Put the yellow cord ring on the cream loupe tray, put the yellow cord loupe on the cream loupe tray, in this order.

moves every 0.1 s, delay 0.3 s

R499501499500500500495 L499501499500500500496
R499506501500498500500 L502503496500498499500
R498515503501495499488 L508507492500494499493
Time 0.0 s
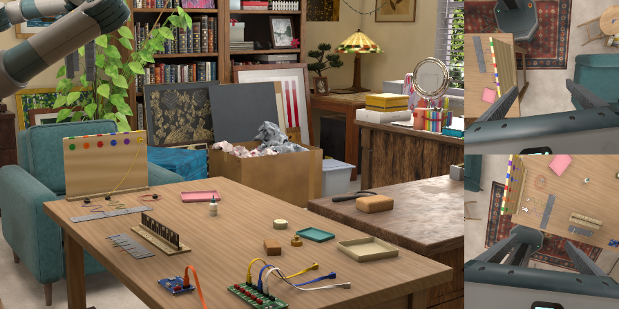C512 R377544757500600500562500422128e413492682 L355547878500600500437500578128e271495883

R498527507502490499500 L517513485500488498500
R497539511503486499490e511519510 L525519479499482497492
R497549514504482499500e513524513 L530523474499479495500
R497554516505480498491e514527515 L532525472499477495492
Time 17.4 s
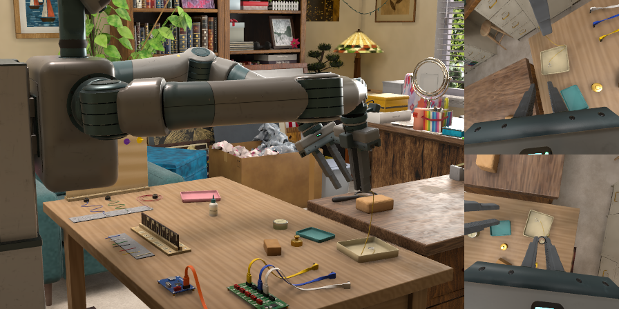C512 R586612660517598510550500413018e538541578 L577613697549585479416539462032e468529744

R499567499 L495493507e498498502
R491560499 L496495504
R485552501 L496498502
R481543502 L497499501
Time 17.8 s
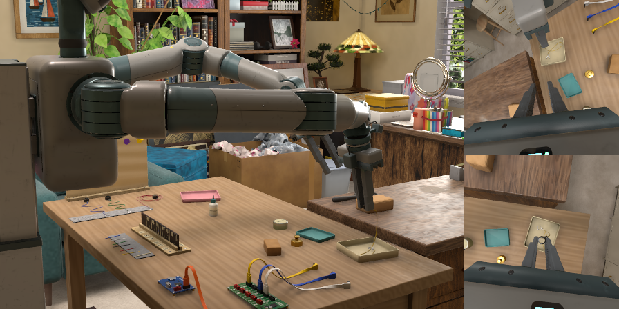C512 R590631665518598510549500413018e537552585 L573607704546587482415537463032e465525747

R481537502
R485530501
R490522500500500500514
R494514499
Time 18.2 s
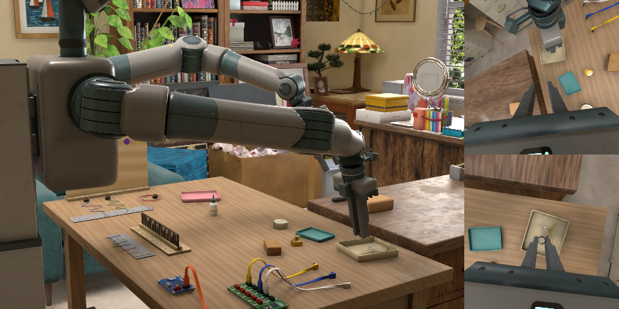C512 R586649666518598510550500413018e536561585 L572606705546587482415537463032e465525748

hold
hold
hold
hold
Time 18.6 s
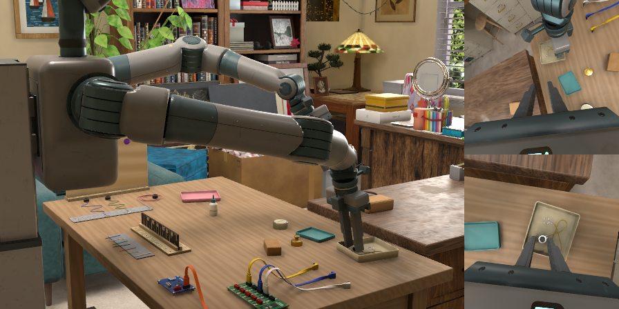C512 R583656666518598510549500413032e536564586 L572606705546587482415537463032e465525748

hold
hold
L499501499
hold
L500501499
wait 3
R499488499
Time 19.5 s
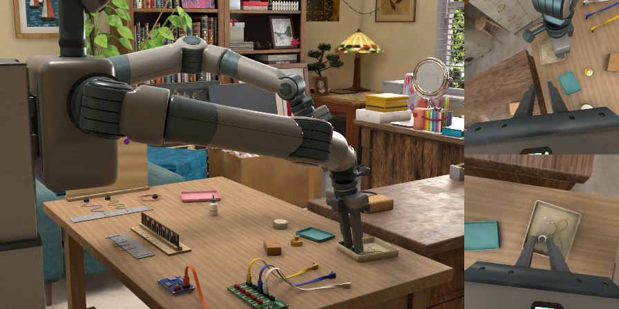C512 R582656666518598510549500413032e536564586 L573606704546587482415537463032e465525747

R498475499
R495457497
R490447495
R485442493
R482444492
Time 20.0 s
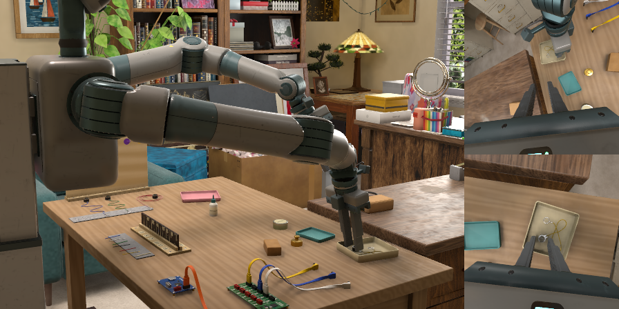C512 R582651666519598510549500413032e537560584 L573606704546587482415537463032e465525747

R483454493
R487467495
R492481497
hold
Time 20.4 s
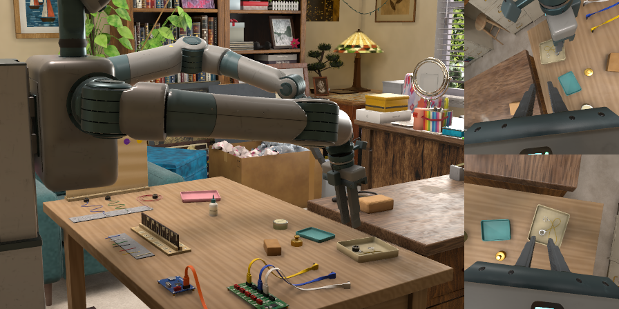C512 R578633664519598510549500413032e538549577 L573606704546587482415537463032e465525747

hold
hold
hold
hold
